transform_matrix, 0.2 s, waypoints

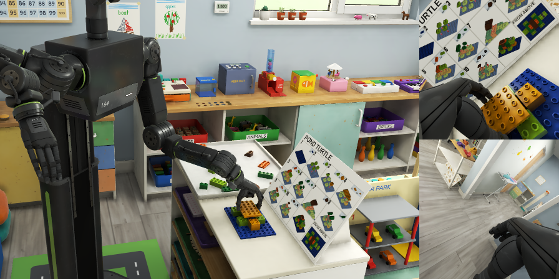R 278 -442 421, -1 0 -100, 92 -39 -1, 81, tips 13 -10 103, 18 89 104, 3 90 105, -11 90 102, -24 88 86. L 513 220 52, 2 1 -100, -71 -70 -2, 61, tips 13 -1 105, 20 -75 106, 5 -75 106, -8 -34 54, -18 -33 49. Base. Camera 1013 -1094 910, -42 82 -40, 88 47 5
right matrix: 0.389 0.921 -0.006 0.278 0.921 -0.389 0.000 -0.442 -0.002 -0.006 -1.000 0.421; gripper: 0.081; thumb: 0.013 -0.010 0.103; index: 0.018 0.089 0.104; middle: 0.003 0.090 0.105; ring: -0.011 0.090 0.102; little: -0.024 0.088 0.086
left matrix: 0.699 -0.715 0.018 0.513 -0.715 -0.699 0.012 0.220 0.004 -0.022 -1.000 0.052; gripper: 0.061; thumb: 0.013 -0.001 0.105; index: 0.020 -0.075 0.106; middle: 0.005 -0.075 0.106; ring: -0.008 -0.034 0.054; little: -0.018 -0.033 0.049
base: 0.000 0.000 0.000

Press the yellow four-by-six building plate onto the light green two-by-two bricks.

right matrix: 0.389 0.921 -0.006 0.277 0.921 -0.389 0.000 -0.442 -0.002 -0.005 -1.000 0.421
left matrix: 0.700 -0.714 0.020 0.514 -0.714 -0.700 0.017 0.218 0.002 -0.026 -1.000 0.044; gripper: 0.046; thumb: 0.013 -0.004 0.104; index: 0.020 -0.072 0.105; ring: -0.008 -0.034 0.055
